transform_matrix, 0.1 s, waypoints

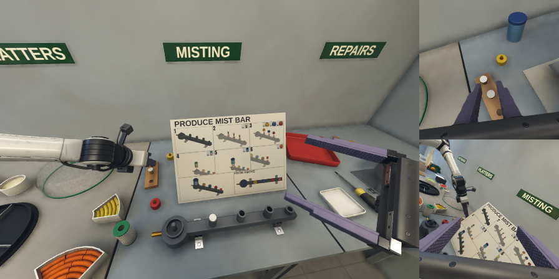R 396 -109 291, 38 92 -7, 85 -32 43, 128. L 490 382 80, 62 13 -78, 20 -98 0, 34. Base. Head 15 36. Camera 154 23 503, 78 21 -59, 26 -96 0
right matrix: -0.370 0.848 0.379 0.396 0.221 -0.316 0.923 -0.109 0.902 0.425 -0.070 0.291; gripper: 0.128
left matrix: 0.763 0.197 0.616 0.490 0.152 -0.980 0.125 0.382 0.629 -0.002 -0.777 0.080; gripper: 0.034
base: 0.000 0.000 0.000
head: 0.266 0.626

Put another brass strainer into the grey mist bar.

left matrix: 0.763 0.196 0.616 0.491 0.152 -0.981 0.125 0.381 0.629 -0.002 -0.778 0.058; gripper: 0.033
